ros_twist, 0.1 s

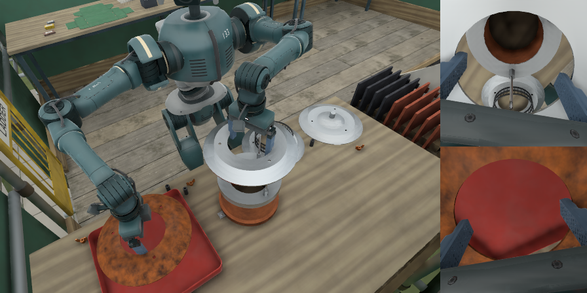R 465 -464 153, 0 1 -100, -94 35 0, 107. L 477 -100 302, 1 -1 -100, -94 -33 0, 107. Base. Camera 871 -412 829, -60 33 -73, 54 84 -7

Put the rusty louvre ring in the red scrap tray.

right_twist: {linear: {x: -0.006, y: -0.028, z: -0.169}, angular: {x: 0.00, y: 0.00, z: 0.00}}
right_gripper: {position: 0.110}
left_twist: {linear: {x: 0.000, y: 0.000, z: 0.000}, angular: {x: 0.00, y: 0.00, z: 0.00}}
left_gripper: {position: 0.110}
cmd_vel: {linear: {x: 0.000, y: 0.000}, angular: {z: 0.00}}
